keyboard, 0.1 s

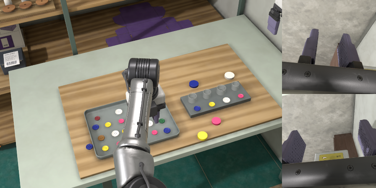R 414 664 934, 0 100 0, 95 0 32, 94. L -24 779 674, 0 100 0, 95 0 33, 36. Base. Camera 1949, -4 71 70, 100 5 0

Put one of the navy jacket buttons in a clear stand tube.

B 27 -1 0.0
